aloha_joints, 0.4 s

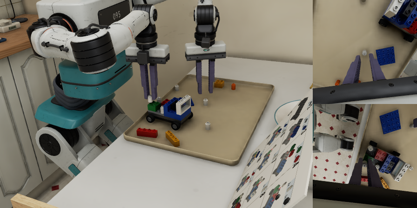R joints 96 33 -87 130 -82 92 4, 298 -93 843, 0 0 -100, 100 7 0, 14. L joints 106 21 -108 98 104 -76 10, 437 57 812, 0 0 -100, -90 -44 0, 26. Torso joints 236. Base. Camera 744 -976 1310, -39 80 -45, 91 40 -7
[1.858, 0.359, -1.886, 1.718, 1.814, -1.329, 0.173, 0.21, 1.680, 0.572, -1.517, 2.275, -1.425, 1.601, 0.066, 0.11, 0.236, 0.000, 0.000, 0.000]

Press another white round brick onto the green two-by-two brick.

[1.859, 0.360, -1.886, 1.719, 1.814, -1.328, 0.173, 0.21, 1.674, 0.574, -1.522, 2.276, -1.434, 1.597, 0.064, 0.00, 0.236, 0.000, 0.000, 0.000]
